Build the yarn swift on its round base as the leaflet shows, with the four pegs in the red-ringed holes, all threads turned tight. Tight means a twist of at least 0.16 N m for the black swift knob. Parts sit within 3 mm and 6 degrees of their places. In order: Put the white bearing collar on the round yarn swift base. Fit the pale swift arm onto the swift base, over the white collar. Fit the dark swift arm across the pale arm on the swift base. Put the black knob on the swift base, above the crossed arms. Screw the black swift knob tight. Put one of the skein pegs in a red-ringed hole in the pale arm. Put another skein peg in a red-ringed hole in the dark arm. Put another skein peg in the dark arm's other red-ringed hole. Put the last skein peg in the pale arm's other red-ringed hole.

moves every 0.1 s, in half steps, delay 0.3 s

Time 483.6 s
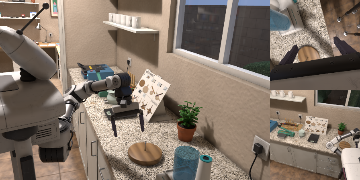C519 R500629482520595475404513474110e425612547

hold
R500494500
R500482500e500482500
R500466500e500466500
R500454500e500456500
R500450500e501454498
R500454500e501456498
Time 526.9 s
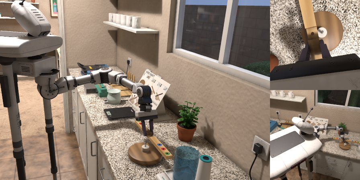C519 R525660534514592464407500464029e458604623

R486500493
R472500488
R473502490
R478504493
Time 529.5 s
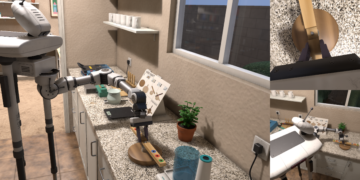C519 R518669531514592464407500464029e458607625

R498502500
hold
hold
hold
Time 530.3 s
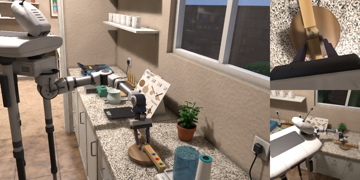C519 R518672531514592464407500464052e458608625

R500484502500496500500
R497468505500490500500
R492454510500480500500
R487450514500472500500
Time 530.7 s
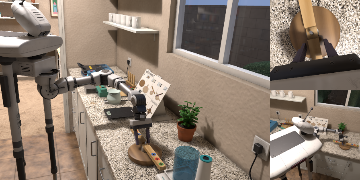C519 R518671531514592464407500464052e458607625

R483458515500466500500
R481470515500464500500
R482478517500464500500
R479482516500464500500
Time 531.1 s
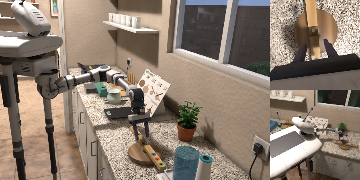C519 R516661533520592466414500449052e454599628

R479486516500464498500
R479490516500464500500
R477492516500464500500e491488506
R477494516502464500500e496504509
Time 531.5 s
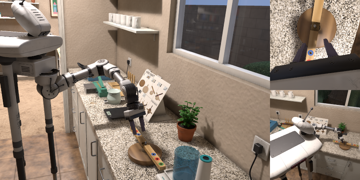C519 R512657537529592473431500427052e450590631

R477496516500464500500e497500505
R479496514500466500500e497500505
R477498516502466500500e501510504
R475500517502464500500e502506500
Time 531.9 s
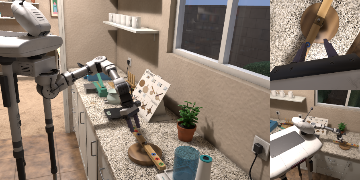C519 R507655540536592482453501412052e449588632

R477500514500464498500e499490496
R477500514500466498500e499484494
R480502511500474500500e501496496
R487502507500482502500e504508499
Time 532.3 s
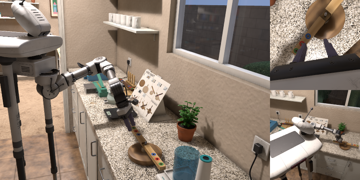C519 R502654544540591492478501402052e449588632

R495500503e504510499
R499500502500498500500
hold
R500500500
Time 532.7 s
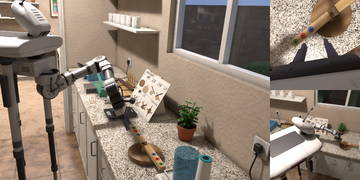C519 R498655546541591499496501400052e449589632

hold
B500502502
B500506508
B500511514
B499515520
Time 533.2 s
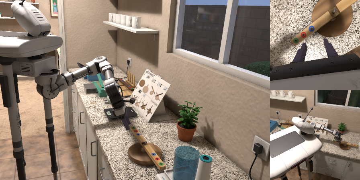C519 R498655546541591499496501400052e449589632

B499519526
B499523531
B499527535
B499531540
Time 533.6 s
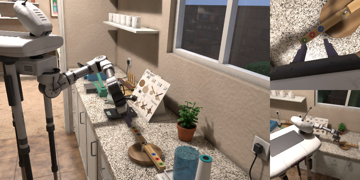C519 R502655560541591501501501400052e448589646

B499534544
B498536548
B498538551
B498541553
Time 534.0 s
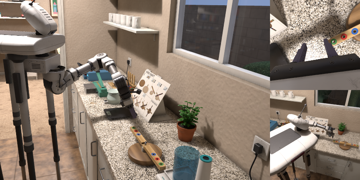C519 R508655592540591506512501401052e445589674

B497542555
B497543557
B497543558
B497543557
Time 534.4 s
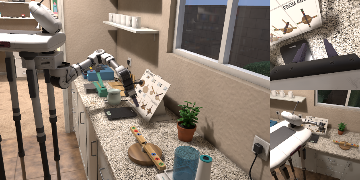C519 R510655639539591512527501404052e434589710

B497543556
B498542555
B498541554
B498539552
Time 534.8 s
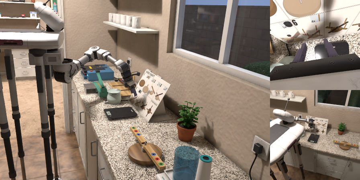C519 R503655690536591518544501410052e416589747

B498537549
B498534545
B498531541
B499528537
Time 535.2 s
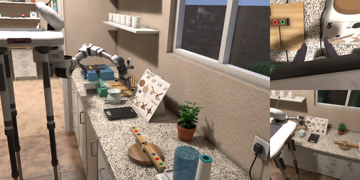C519 R489655736533591524558501418052e395589777

B499524532
B500520527
B500516522
B500512516
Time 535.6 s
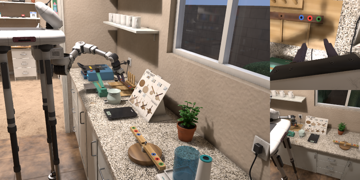C519 R474655768530591528567501426052e376589797

B500508510
hold
hold
hold
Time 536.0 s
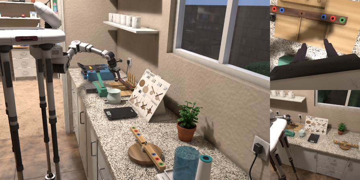C519 R465655784528591530571501430052e367589805

hold
hold
R504502505500494500500
R509504508500486500500
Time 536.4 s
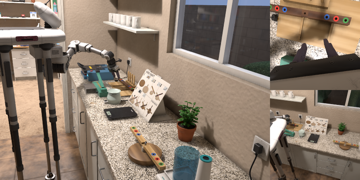C519 R464655784528591530572501430052e367589805

R515508513500478500500
R520510516501470498500
R524512518501466498500
R523512520502464501500
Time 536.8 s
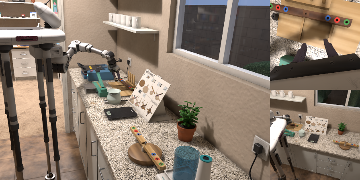C519 R466655786526591532576501435052e371589805

R523512520502464501500
R523512520501464498500
R523512520501466498500
R523512520501466498500
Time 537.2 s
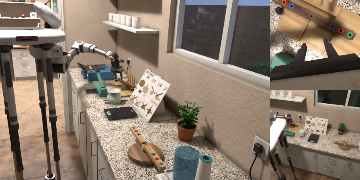C519 R470658790516591538590501457052e380590803

R524512518501464498500
R522512517501464498500
R522512517501466498500
R521514519502466501500
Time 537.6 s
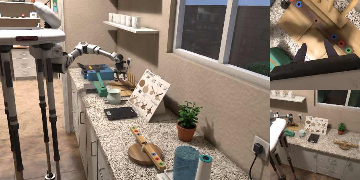C519 R475661794507591541598501483052e389592800

R524516518500466500500
R524516518501466498500
R522516517501466498500
R522518515501468498500
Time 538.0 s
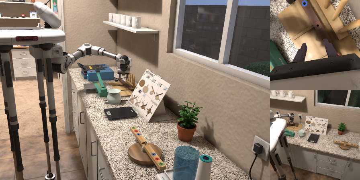C519 R480664798495591542600501509052e398596797

R517518511500474500500
R509518508500484500500
R504510505501492498500
hold
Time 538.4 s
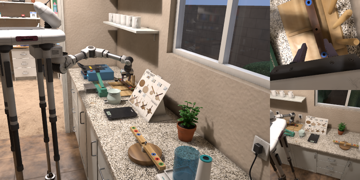C519 R485668802486591540594500534052e406600793

hold
R501500498
hold
hold
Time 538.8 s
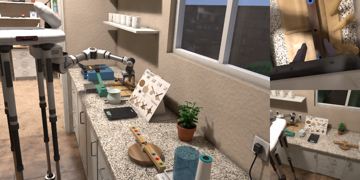C519 R486670803484590539592500539052e407601792

R501514503500502500500
R500528507500504500500
R497538512
R495540514
R495536514500502500500
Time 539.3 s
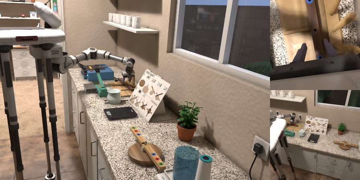C519 R486673803485590540593499537052e407603793

R497528512
R497516508
R498506503
hold
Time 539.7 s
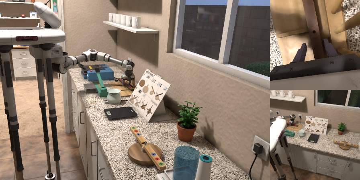C519 R485680806485590540593500536052e407607794

R500500500500500500460
R500500500500500500460
R500500500500500500460
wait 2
R500500500500500500463
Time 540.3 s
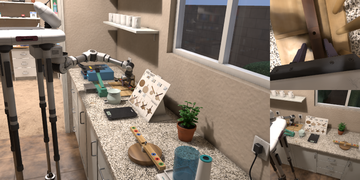C519 R485681807485591540593500536052e406607794

hold
hold
hold
hold
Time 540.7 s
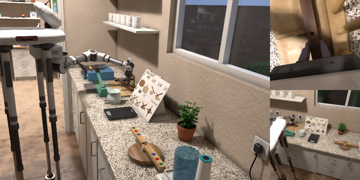C519 R485681807485590540593500536029e406607794

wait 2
R501484498
R499466497
R496440492
R490422483
R484414467
R475420452
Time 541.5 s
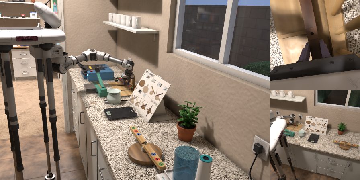C519 R484674806485591540593500536029e405603794

R467432439
R460446427501500503500
R454458421
R454464418
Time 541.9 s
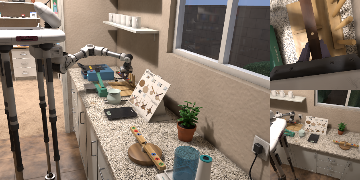C519 R479657796485591540593499536029e401592794

R457468420
R460472427
R470480444e498490496
R480486462
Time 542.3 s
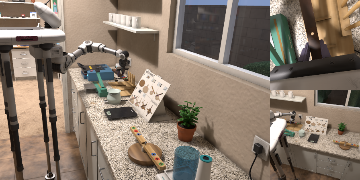C519 R470648779485590540593499536029e398585793

R491494482
hold
R500500500
hold
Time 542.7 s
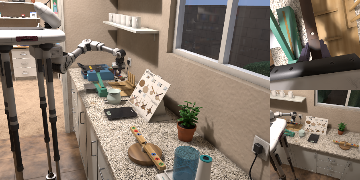C519 R465645770485590540593500536029e397583793

hold
B500497497
B500493492
B500489486
B500485480
B500480474
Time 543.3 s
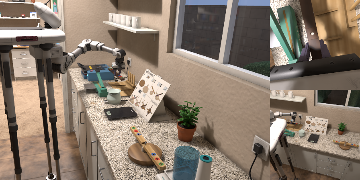C519 R466645769485590540593500536029e399584791

B499476469
B499473464
B499470460
B499466456
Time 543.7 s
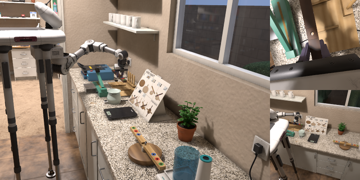C519 R475645752488590541596500530029e411584776

B498463453
B498461449
B498460447
B498458445
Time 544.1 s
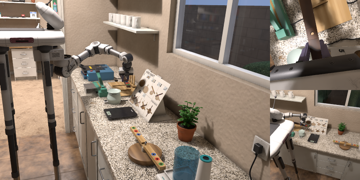C519 R488645718493590542598500517029e429583749

B498457444
B498457443
B498457443
B498457444
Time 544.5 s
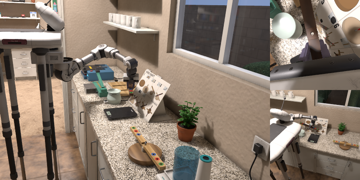C519 R500645672500590543600500501029e446583712

B498458445
B498460447
B498461450
B498463453
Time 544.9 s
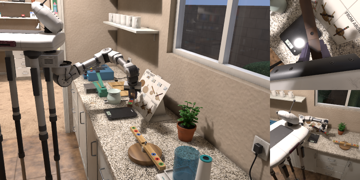C519 R503645622507590542599500484029e457583671

B499466456
B499470460
B499473464
B499477469
